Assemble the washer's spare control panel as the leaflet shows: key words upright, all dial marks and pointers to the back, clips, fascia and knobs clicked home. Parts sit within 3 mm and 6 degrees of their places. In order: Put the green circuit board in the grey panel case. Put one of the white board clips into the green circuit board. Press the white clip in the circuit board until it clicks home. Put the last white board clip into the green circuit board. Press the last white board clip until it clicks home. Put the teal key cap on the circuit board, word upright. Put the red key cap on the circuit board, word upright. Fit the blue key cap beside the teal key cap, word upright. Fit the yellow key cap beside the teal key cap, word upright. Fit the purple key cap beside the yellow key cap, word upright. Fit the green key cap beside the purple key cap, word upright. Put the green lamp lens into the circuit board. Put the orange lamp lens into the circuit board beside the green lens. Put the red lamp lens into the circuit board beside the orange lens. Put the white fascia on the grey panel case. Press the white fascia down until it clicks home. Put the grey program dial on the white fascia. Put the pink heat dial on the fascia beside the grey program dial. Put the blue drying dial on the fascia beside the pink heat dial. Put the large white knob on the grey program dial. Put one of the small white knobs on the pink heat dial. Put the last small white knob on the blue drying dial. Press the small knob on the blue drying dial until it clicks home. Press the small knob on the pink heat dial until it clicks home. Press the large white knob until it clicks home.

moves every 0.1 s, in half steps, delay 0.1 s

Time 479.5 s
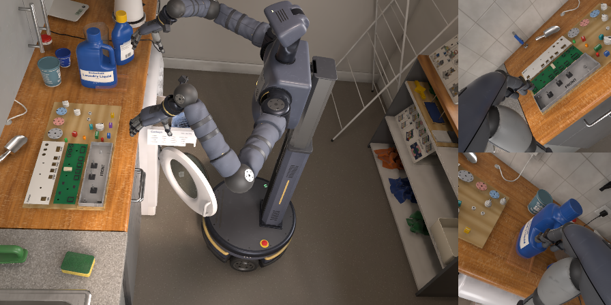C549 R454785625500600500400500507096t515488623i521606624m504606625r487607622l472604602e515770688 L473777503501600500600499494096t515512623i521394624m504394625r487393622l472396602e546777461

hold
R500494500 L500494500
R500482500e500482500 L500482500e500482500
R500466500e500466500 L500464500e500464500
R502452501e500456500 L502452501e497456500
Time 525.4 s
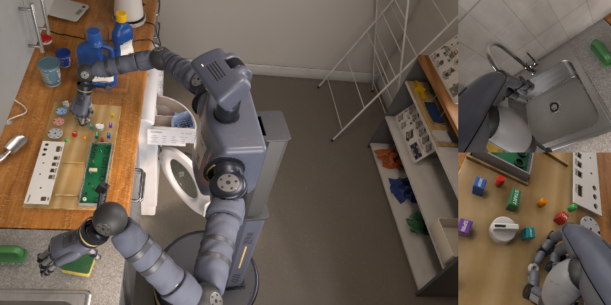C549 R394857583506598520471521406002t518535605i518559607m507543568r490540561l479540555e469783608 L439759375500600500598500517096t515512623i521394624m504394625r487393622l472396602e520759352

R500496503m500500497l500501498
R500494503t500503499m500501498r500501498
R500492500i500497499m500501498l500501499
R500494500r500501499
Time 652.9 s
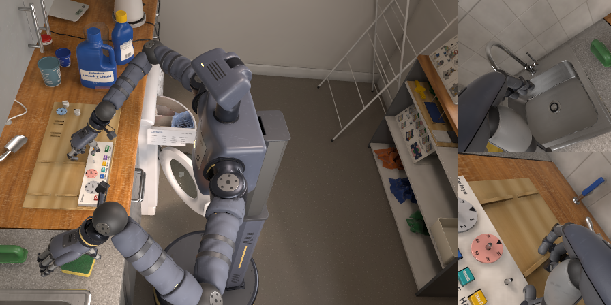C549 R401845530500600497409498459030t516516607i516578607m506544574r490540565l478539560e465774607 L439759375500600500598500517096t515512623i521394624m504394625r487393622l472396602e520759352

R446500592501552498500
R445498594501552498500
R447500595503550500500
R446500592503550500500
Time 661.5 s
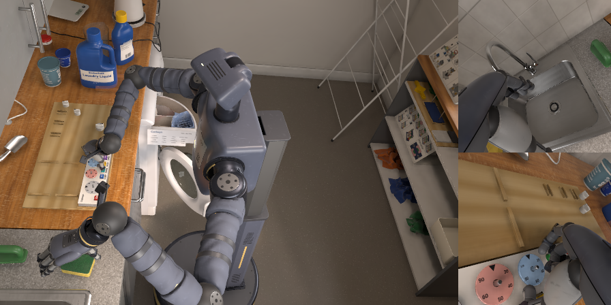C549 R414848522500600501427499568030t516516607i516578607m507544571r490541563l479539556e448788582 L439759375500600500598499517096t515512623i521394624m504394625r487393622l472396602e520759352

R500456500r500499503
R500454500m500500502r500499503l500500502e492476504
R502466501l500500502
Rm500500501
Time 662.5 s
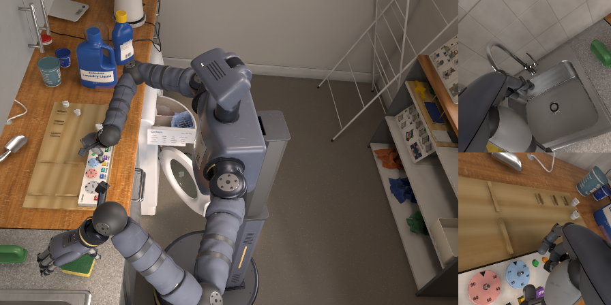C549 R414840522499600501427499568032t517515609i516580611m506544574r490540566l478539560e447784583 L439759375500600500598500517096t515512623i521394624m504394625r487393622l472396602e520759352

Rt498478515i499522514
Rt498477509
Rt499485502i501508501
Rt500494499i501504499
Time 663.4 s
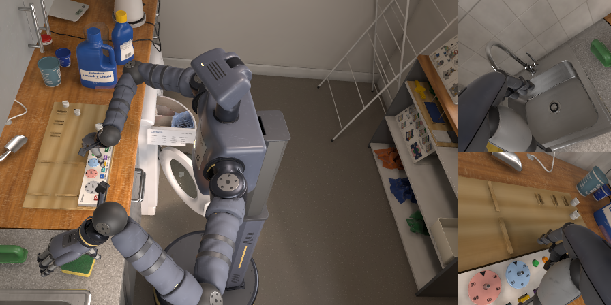C549 R414840522499600501427499568072t516488623i515606624m506544574r490540566l478539560e447784583 L439759375500600500598499517096t515512623i521394624m504394625r487393622l472396602e520759352

R500500503500502500500t500508502i500497501
R499500522500506500500t500517502i500489502
R496500545500512500500t500512501i500489501
R493500571500520500500t500511500i500487501
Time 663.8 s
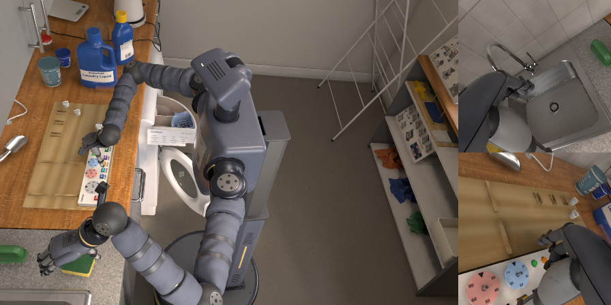C549 R414840525499600501429499571057t515499625i515598626m506544574r490540566l478539560e449783586 L439759375500600500598499517096t515512623i521394624m504394625r487393622l472396602e520759352

R492500592500526500500t500509500i500489500
R491500604498528499500t500512500i500488500e541478562
R491498607498530499500t500512500i500490500e542474560
R490498601500530500500t500504500e541480552
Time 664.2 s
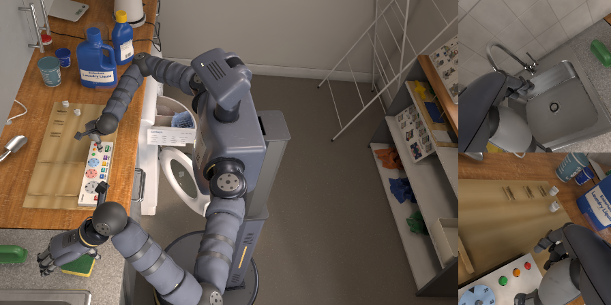C549 R412840545500600500444500583038t515511625i515583626m506544574r490540566l478539560e457779599 L439759375500600500598499517096t515512623i521394624m504394625r487393622l472396602e520759352

R491500597500528500500t500503500i500496500m500500499r500500499l501500499e540480546
R492502589500524500500t500499500m500500501r500500501l501500500
R493504581500522500500t500502500i500496500r500500501
R494508564502518501500t500503500m500500501r500500501
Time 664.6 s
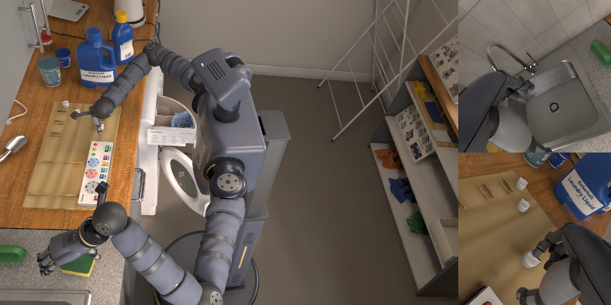C549 R410840565500600500462501592031t515515625i515578626m506544574r490540566l479539559e466776607 L439759375500600500598499517096t515512623i521394624m504394625r487393622l472396602e520759352

R496512545502514501500t500504499i500495499m500500499r500500499
R497510523t500502500i500499500m499500500r500500499
Rt500501500
R500500500501500498500
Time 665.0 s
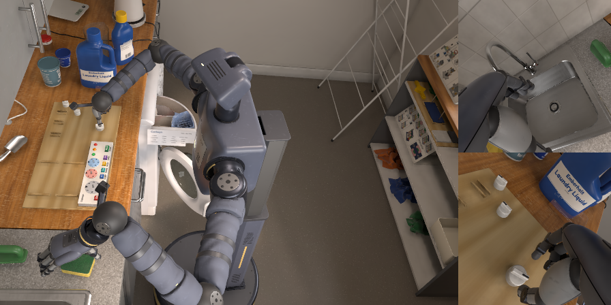C549 R409842574500600500469500595026t515518624i515575625m506544574r490540566l479539560e468776609 L439759375500600500598499517096t515512623i521394624m504394625r487393622l472396602e520759352

hold
R500502500m501500500
R500514500
R500528500
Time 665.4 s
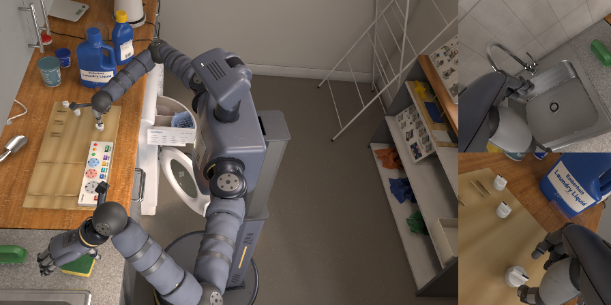C549 R409844574500600500470500595027t515518625i515575626m506544574r490540566l479539560e467776609 L439759375500600500598499517096t515512623i521394624m504394625r487393622l472396602e520759352

R499536502
R499536502
R500530500
R501522498
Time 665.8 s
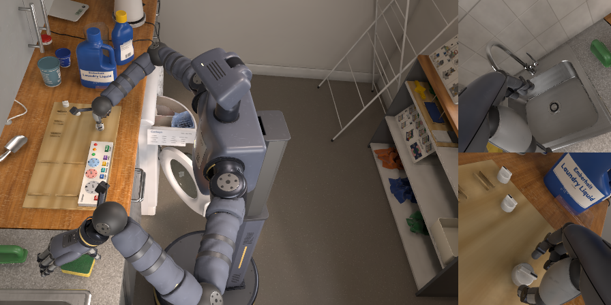C549 R409850574501600500470500595027t515518625i515575626m507544574r490540566l479539560e467779607 L439759375500600500598499517096t515512623i521394624m504394625r487393622l472396602e520759352

R500510500
R502502501
R502500501
Rt500504500i500496500
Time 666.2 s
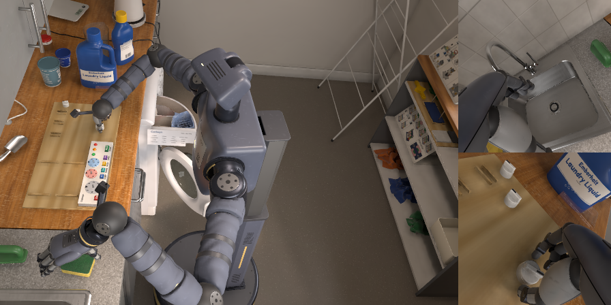C549 R409853574500600500470500595027t515518625i515575626m507544574r490540566l479539560e467780607 L439759375500600500598499517096t515512623i521394624m504394625r487393622l472396602e520759352

Rt500505500i500494500
Rt500505500
Rt500501500i500498500
Rt500506499i500494499m500500499r500500499l500500499
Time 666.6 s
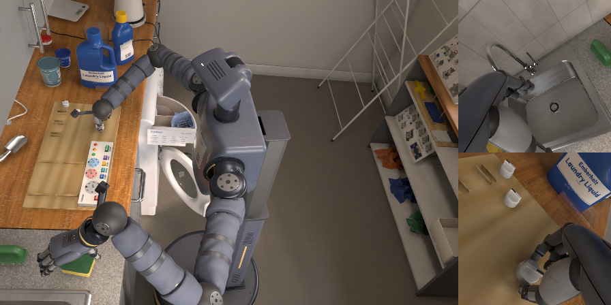C549 R409853574500600500470500595020t515522625i515570626m507544574r490540566l479539560e467780607 L439759375500600500598499517096t515512623i521394624m504394625r487393622l472396602e520759352

Rt500510498i501490498m500500497r500500497l500500497
hold
R500494500i501491498m500500497r500500497l501500497
R500490500t501509498m500500497r500500497l501501497
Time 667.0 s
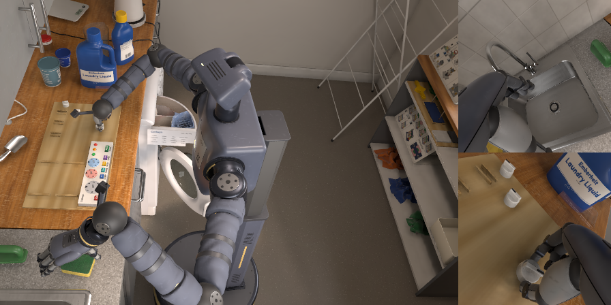C549 R409852574500600500469500595017t515524624i515569625m507544571r490540563l479539557e467779607 L439759375500600500598499517096t515512623i521394624m504394625r487393622l472396602e520759352

R500492500m500500497
Rm500500497r500500497l500500498
Rm500500497r500501497l500500498
hold
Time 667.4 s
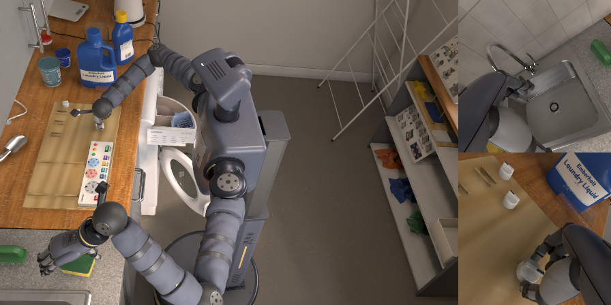C549 R409851574500600500469500595017t515524624i515569625m507544567r490540559l479540554e467779607 L439759375500600500598499517096t515512623i521394624m504394625r487393622l472396602e520759352

R500496500m500500497r500501498l500501498
R500480500
R501460498500496500500m500500497r500501498
R502448484500482500500e504474511
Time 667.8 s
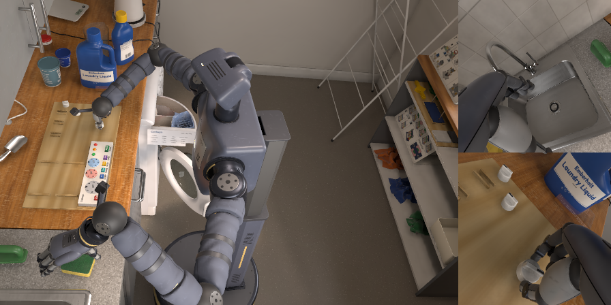C549 R409847574500600500468500595017t515524624i515569625m507544564r490541557l478541552e467778608 L439759375501600500598499517096t515512623i521394624m504394625r487393622l472396602e520759352

R504448465500464500500m500501498l500501499
R506462446500448500500r499501499
R508478438498438499500
R508488433498434499500t501507499i501492498
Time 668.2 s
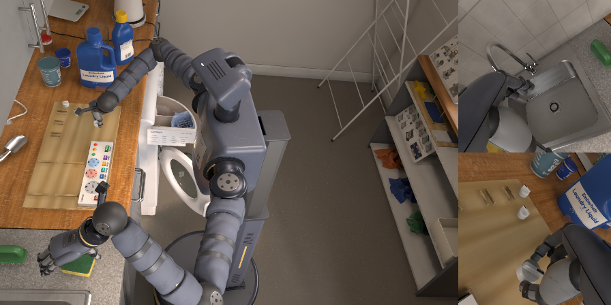C549 R410838563500600500437500578018t515524624i515569625m507545562r490542556l478542551e469774610 L439759375500600500598499517096t515512623i521394624m504394625r487393622l472396602e520759352

R508492433499432502500t501508499m500500501r500501500
R508496433499432502500i501491498
R508500433497434500500t501509498e504490505
R508500433497434500500i501492498
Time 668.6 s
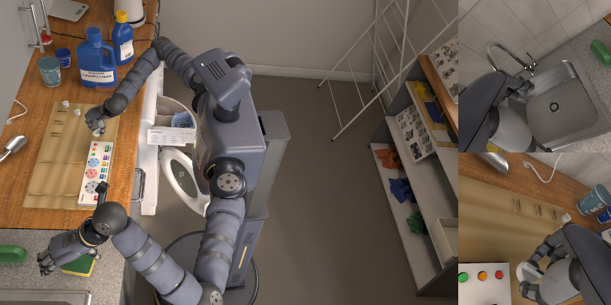C549 R412838548500600500407500537018t515524625i515568625m507545563r490543556l478542551e470773611 L439759375500600500598499517096t515512623i521394624m504394625r487393622l472396602e520759352

R508498433499432502500
R508500433499432502500
R507500435497434500500
R507500435498434499500
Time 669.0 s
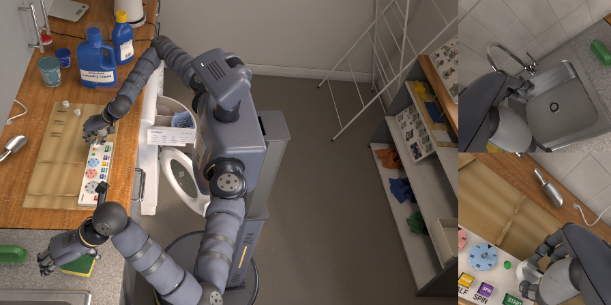C549 R414837534500600500401500487018t516524624i515568625m507545563r490543556l478542551e469772611 L439759375500600500598500517096t515512623i521394624m504394625r487393622l472396602e520759352

R507500435500432500500
R507500432499432502500e478492486
R507500432497432500500e472488481
R507498432497434500500
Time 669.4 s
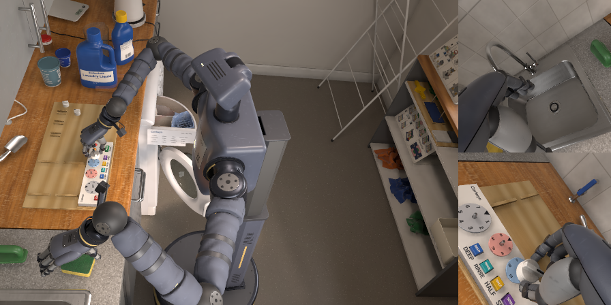C549 R416837517500600500424500435018t516524624i515568625m507545563r490543556l478542551e464771607 L439759375500600500598500517096t515512623i521394624m504394625r487393622l472396602e520759352

R507500435497434500500
R507500435499432502500
R507502435500432500500
R507504432500432500500
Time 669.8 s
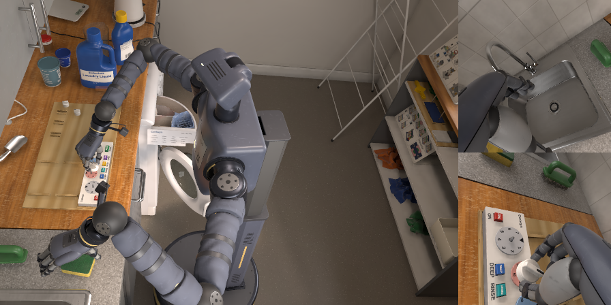C549 R417838505500600499460499408018t516524624i515568625m507545563r490543556l478542551e455770599 L439759375500600500598500517096t515512623i521394624m504394625r487393622l472396602e520759352

R507506435499434502500
R506512446499446502500
R505518461497460500500
R505514481498478499500
